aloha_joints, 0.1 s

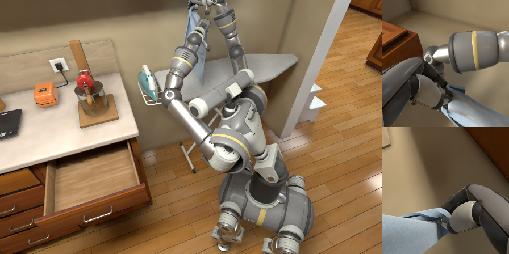R joints 154 64 -47 68 58 -80 -19, 716 -570 1302, 51 -39 -76, 85 11 51, 0, tips 13 36 103, 18 48 106, 3 45 105, -10 41 102, -23 42 92. L joints 148 -18 -60 70 72 -25 -3, 564 -404 1277, 34 -81 -48, 29 57 -77, 0, tips 10 -32 104, 14 -46 106, 6 -37 53, -9 -36 47, -18 -35 43. Torso joints 78. Camera 137 764 1768, 28 -65 -71, -92 -40 0
[2.586, -0.318, -1.048, 1.230, 1.262, -0.443, -0.056, 0.00, 0.010, -0.032, 0.104, 0.014, -0.046, 0.106, 0.006, -0.037, 0.053, -0.009, -0.036, 0.047, -0.018, -0.035, 0.043, 2.695, 1.114, -0.824, 1.189, 1.020, -1.392, -0.330, 0.00, 0.013, 0.036, 0.103, 0.018, 0.048, 0.106, 0.003, 0.045, 0.105, -0.010, 0.041, 0.102, -0.023, 0.042, 0.092, 0.078]

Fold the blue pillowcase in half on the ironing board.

[2.585, -0.318, -1.048, 1.230, 1.262, -0.443, -0.056, 0.00, 0.015, -0.048, 0.098, 0.017, -0.027, 0.097, 0.006, -0.037, 0.053, -0.009, -0.035, 0.047, -0.018, -0.035, 0.043, 2.695, 1.114, -0.824, 1.189, 1.020, -1.392, -0.331, 0.00, 0.015, 0.053, 0.095, 0.017, 0.035, 0.101, 0.004, 0.041, 0.103, -0.010, 0.041, 0.102, -0.023, 0.043, 0.092, 0.078]
